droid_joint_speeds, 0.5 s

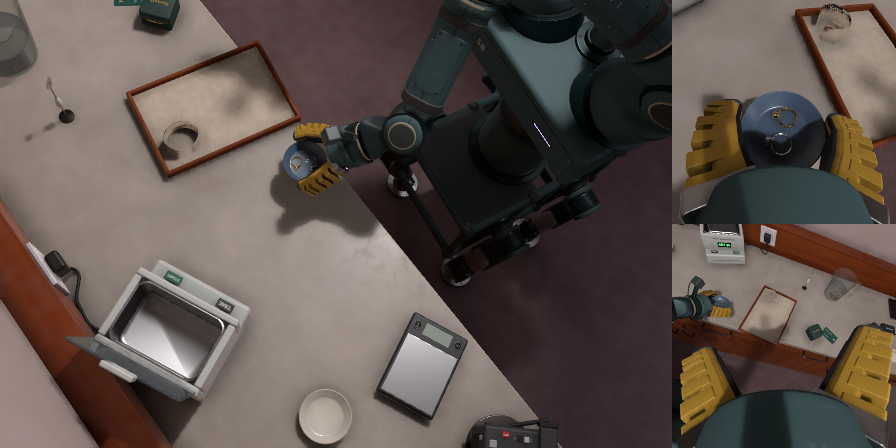R joints -2 -29 -9 126 -1 30 126, 407 -305 442, 79 16 -59, 42 -84 34, 87. L joints -61 74 -53 116 158 42 49, 598 -50 64, 73 -33 -60, -41 -91 0, 66. Torso joints 114. Camera 884 333 1170, -24 -22 -94, -87 49 11

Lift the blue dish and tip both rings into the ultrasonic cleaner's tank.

[0.00, 0.00, 0.00, 0.00, 0.00, 0.00, 0.00, 0.00, 0.01, -0.04, -0.01, -0.01, -0.04, -0.03, 0.01, 0.36, 0.000]
